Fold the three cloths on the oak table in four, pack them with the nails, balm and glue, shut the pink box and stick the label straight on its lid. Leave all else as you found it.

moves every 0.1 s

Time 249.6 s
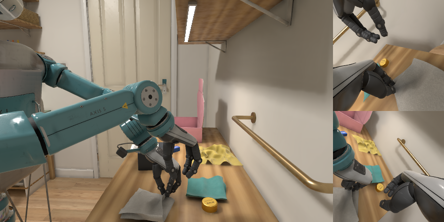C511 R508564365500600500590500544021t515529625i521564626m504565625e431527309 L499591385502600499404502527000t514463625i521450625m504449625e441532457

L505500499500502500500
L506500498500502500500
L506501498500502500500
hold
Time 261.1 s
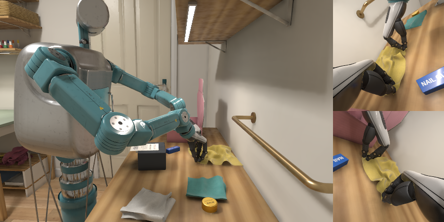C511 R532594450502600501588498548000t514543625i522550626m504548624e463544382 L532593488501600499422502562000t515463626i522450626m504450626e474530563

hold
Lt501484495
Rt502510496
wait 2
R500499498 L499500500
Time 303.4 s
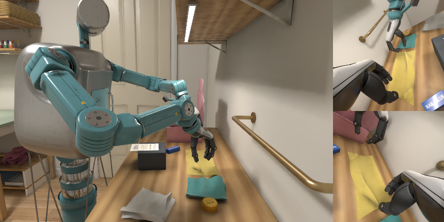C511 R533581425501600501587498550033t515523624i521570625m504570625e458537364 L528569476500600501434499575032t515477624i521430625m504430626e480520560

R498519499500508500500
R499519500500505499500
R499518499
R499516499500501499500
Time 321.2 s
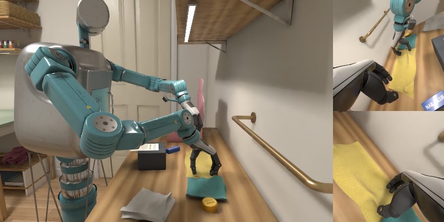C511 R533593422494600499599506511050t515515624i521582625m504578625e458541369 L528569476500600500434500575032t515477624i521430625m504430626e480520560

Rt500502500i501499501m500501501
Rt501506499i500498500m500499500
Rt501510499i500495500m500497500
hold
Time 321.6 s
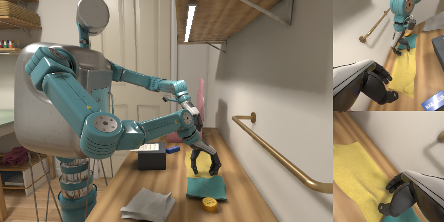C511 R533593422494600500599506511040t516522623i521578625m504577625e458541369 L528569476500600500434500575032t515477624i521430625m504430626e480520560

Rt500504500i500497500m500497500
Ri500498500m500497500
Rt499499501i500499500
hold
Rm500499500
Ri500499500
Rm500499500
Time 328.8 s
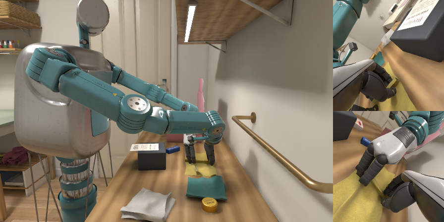C511 R546594444514599502512497599011t516536623i521560624m504563624e475533395 L525593447514599495512504599007t516465623i521443624m504442625e484532530

Rt500503500m500498500 Lt500495499i500504499
Rt500499500i500500501m500500501 Lt500496499m500502499
Rt500498501
Rm500499500 Lt500496499i500503499
Rt500501501i500499500
Rt500502499i500498499m500498499
Rt500504499i500497499m500498499
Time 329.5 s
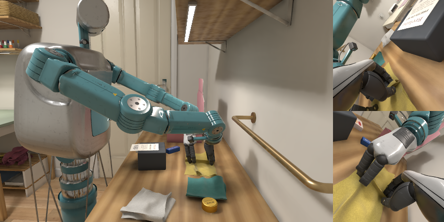C511 R546594444514599502512497599008t516537623i521558624m504561624e475533395 L525593447514599495512504599006t516464623i521444624m504443624e484532530

Rt500507498i500495498m500497499 Lt501492498i500506498m501503499
Rt501512497i500492498m500496499 Lt501485495i500510496m501506498
Rt501513496i499490497m500495499 Lt501485495i499511496
Rt501513495i499489497m500496499 Lt501486495
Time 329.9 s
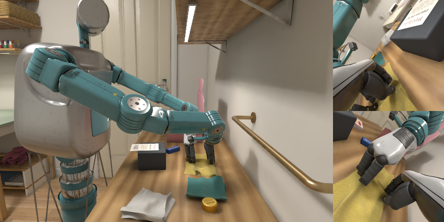C511 R546593444514599502512496599001t516541622i521556625m504557624e475533395 L525594447514599495512504599001t516461622i520446624m504444625e484532530

Rt501514495i499489496m500495499 Lm500506498
Rt501514494i499488495 Lt501486495i500510497m500507498
Rt501515494m500495498 Li500510496m500507497
Ri500488495m500495498 Lt501485494i500511496
Lt501484494m501507497
hold
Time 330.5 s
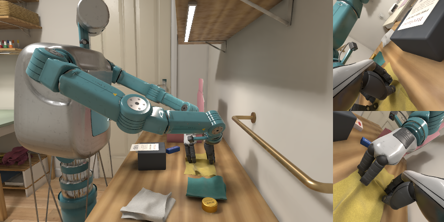C511 R546593444514599502512496599000t516541623i522556625m504556624e475533395 L525593447514599495512504599000t516462623i522447624m505445625e484532530

hold
R500501500 L499502501m500508497
L499501501
R501500500 L499500501t501483494i498511496
R501499500 L499499500
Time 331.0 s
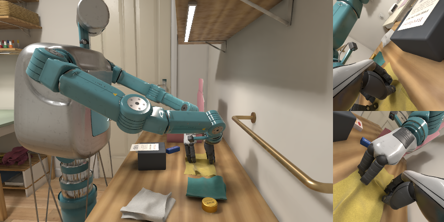C511 R546593444514599502512496599000t516541623i522556625m504556624e475533395 L525593447514599495512503599000t516462623i521448625m504446625e484532530

Li499512495
Lt501482493m500508497
Li499512495
hold
Lt501481493
Li499513495m501507496
hold
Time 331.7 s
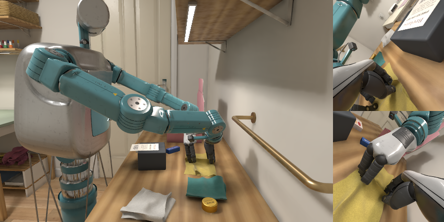C511 R546593444514599502512497599000t516541623i522556625m504556624e475533395 L525593447513599495512503599000t516462624i521448625m503447626e484531530

Lm501508496
Lt501480492
R500498500 L500498501i498513494
R500493500 L500494501
R500488500 L500487500t501483494i499511495m501507497
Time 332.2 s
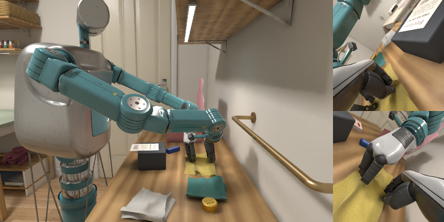C511 R546592444514599502512497599000t516541623i522556625m504556624e475533394 L525592447513599495512503599000t515462624i520448625m503448625e484531530

R500482500t500509497i499492497m500497499 L500482500t501489496i501507497m501505498
R500479500t500504499i499495499m500499500e503490490 L500478500t501491497i501506498m501504498
R500478500500499500500 L500478500
R500478500t500506498i499494498m500498499 L500477499500499500500
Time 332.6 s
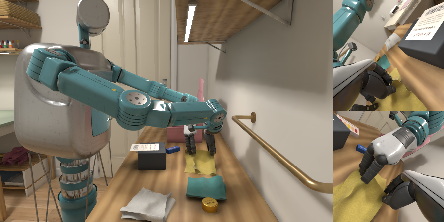C511 R546582444514599502511497599000t516541623i521556625m504556625e476529390 L525582447514599495511503599000t516463624i522448625m504448626e485527532

R500478500500499500500t500509497i499492497m501497499 L500478499500498501500
R500477500500498500500t500511496i499491497m501496499 L500478500
R500477501t501513495i499490496m500496498 L499478500500499500500e504486505
R500478501500498500500t501515494i499488495m500495498 L499477500500498500500
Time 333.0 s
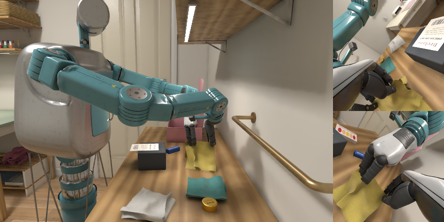C511 R546573445515599502509497600000t516541623i521555625m504555624e477526388 L525573447514599496509503600000t516463624i522448625m504448626e487522534

R500478501t501517493i499487495m500494498 L499477499500498500500
R500480501500499501500 L500479499
R501481501500499500500 L500482500500499500500
R500485501500499500500t501518493i500486494 L500485500
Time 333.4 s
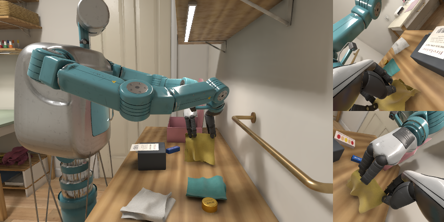C511 R546565445514599502507497600000t516541623i520555625m504555625e478522388 L525565447514599496507503600000t516463624i522448625m504447626e488518535

R500489501500499500500t501515494i500488495 L500489500500499500500
R500493501t501513495i499490496m500496498 L499493499
Rt500507498i499494498m500498499
L500499500
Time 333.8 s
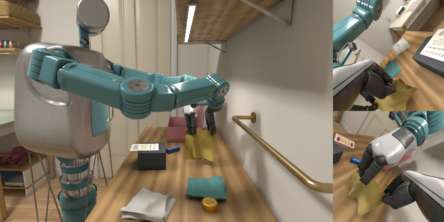C511 R546562445514599502506497600000t516540624i521555625m504555625e478520388 L525562447514599496507503600000t516463624i522448625m504448626e489516536

hold
hold
hold
hold
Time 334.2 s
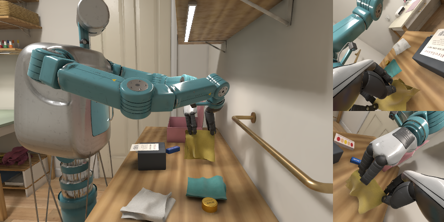C511 R546562445514599502506497600000t516540624i521556626m504555625e478520388 L525562447514599496507503600000t516463624i522448625m504448626e489516536

hold
hold
hold
hold
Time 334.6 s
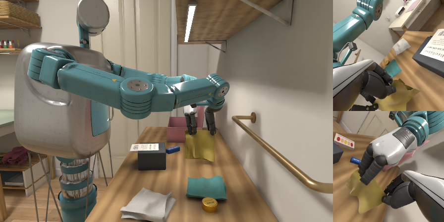C511 R546562445514599502506497600000t516540624i521556626m504555625e478520388 L525562447514599496507503600000t516463624i522448625m504448626e489516536

hold
hold
hold
R498494500500500499500 L498494500
R496487500 L496487500500500499500
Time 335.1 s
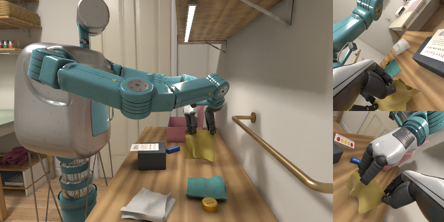C511 R546562445514599502506497600000t516540624i521556626m504555625e478520387 L525562447514599496507503600000t516463624i522448625m504448626e489516536

R493480500500500497500i499493498 L493479500500500497500
R490475501500500497500 L490475501500500497500
R488473500500500497500t500509497i500492497m500497499 L487473501500499497500
R486474500t500511496i500491496m500496498 L486474501e501484509
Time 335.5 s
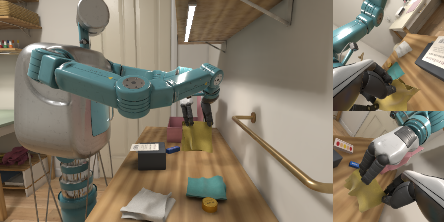C511 R542551446519598502506496600000t516540624i521555626m504555625e477518382 L521551447518598496506503600000t516463624i522448625m504447626e489511539

R486478501t501514495i499490496e498490487 L486477501500500499500e501485507
R487481501t501516494i499489495m501495497e498491490 L487481501e500489506
R489486501t501517493i499487495m501494497 L489486501e500493504
R492491500t502519492i499486494 L492490500e500495503
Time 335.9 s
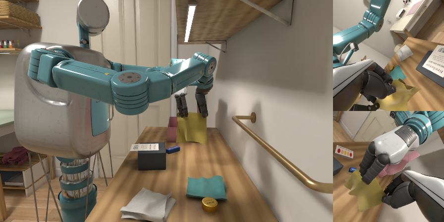C511 R536543446519598502506497600000t516541624i522555625m504555625e476515377 L515543448519598496506503600000t516463624i522448625m504447626e490506541

R496496500500500500500t501516494i499488495m500495498 L496496500e500497502
Rt500510497i499492497m500497499
Rt500508498i499493498
Rt500508497
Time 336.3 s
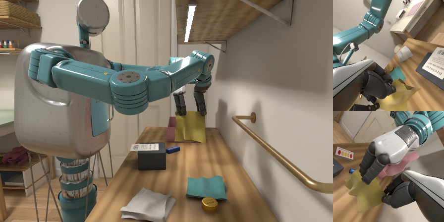C511 R535542446519598502506496600000t516541624i521555626m504555625e476515376 L514542448519598496506503600000t516463624i522448625m504447626e490505542

hold
Rt500509497i499492497
B500501500
B500508500
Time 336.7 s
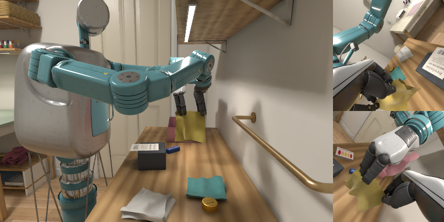C511 R535542446519598502506496600000t516540624i521555626m504555625e476515377 L515542448519598496506503600000t516463624i522448625m504447626e490505542

B499519500
B498531500
B498542500
B498550500
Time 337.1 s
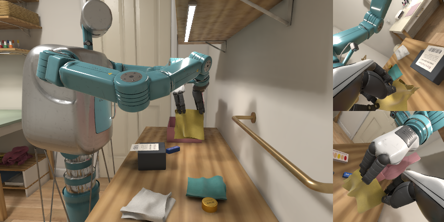C511 R535542458519598502506496600000t516540624i521555626m504555625e476515389 L515542460519598496506503600000t516463624i522448625m504447626e490505554

B498557500
B497562500
B497564499
B497563499
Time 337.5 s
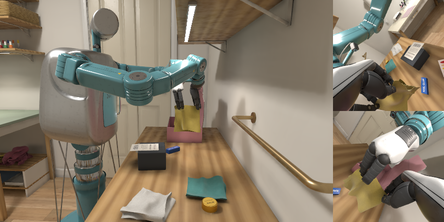C511 R536542485519598502506497600000t516540624i521555626m504555625e477515416 L515542487519598496506503600000t516463624i522448625m504447626e490505581

B497561500
B497556500
B498550500
B498541500
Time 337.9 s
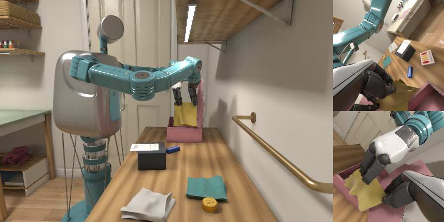C511 R536542511519598502506497600000t516540624i521555626m504555625e477515441 L515542512519598496506503600000t516463624i522448625m504447626e491505606

B499531500
L499500498500500500500 B499520500
hold
hold
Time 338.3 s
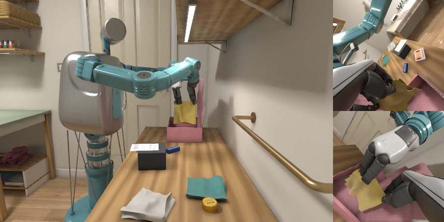C511 R537542520519598502506497600000t516540624i521555626m504555625e477515451 L516542522519598495506504600000t516463624i522448625m504447626e491505616

hold
L500500500
hold
hold
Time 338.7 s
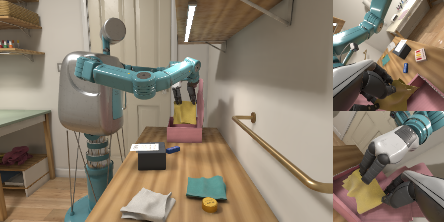C511 R536542519519598502506497600000t516540624i521555626m504555625e477515450 L515542521519598496506503600000t516463624i522448625m504447626e491505615

hold
hold
hold
L500500500
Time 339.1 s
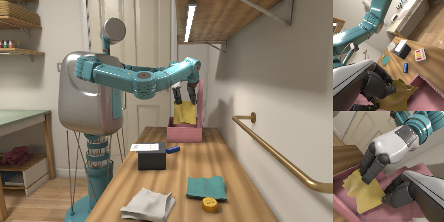C511 R536542520519598502506497600000t516540624i521555626m504555625e477515450 L515542521519598496506503600000t516463624i522448625m504447626e491505615

hold
R500500500
hold
hold
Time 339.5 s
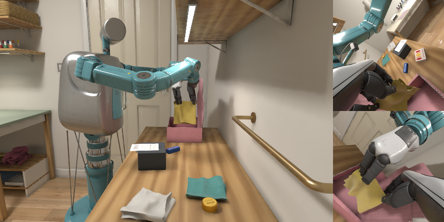C511 R536542520519598502506496600000t516540624i521555626m504555625e477515450 L516542521519598496506503600000t516463624i522448625m504447626e491505615

hold
R501504501 L500504501
R501509503 L501508503
R502514506 L501514505
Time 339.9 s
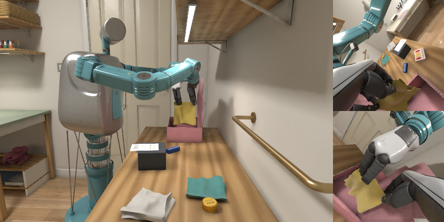C511 R537544520519598502506497600000t516540624i521555626m504555625e477516451 L516544522519598496506503600000t516463624i522448625m504447626e491506616

R502517507 L501518506
R502520506 L501520505
R501521504 L501520504
R501521503 L501521503
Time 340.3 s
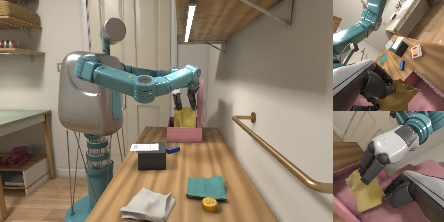C511 R537552522519598502506497600000t516540624i521555626m504555625e477520453 L516552524519598496506503600000t516463624i522448625m504447626e489511618

R501521502 L500521502t500488496i499507497m500505498
R500521501 L500521501t500490497i499506498m500504498
R500520501 L500521502
R500520503 L500520504
